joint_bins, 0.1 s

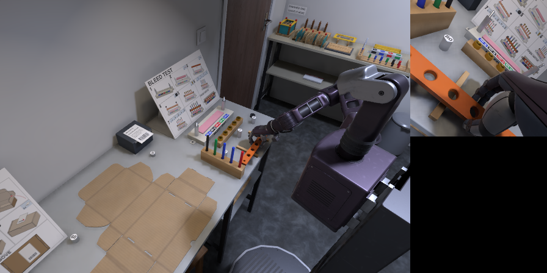R joints 93 62 -121 133 -148 54 -102, 421 -164 35, 0 0 -100, 96 27 0, 28, tips 13 18 105, 20 58 106, 6 59 106, -8 34 49, -18 34 44. Torso joints 710. Base. Camera -31 564 843, 54 -49 -69, -65 -76 3

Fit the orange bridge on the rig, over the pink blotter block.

134 122 131 119 141 125 121 43 128 128 128 128 128 128 128 128 128 128 128 128 128 128 128 128 128 128 128
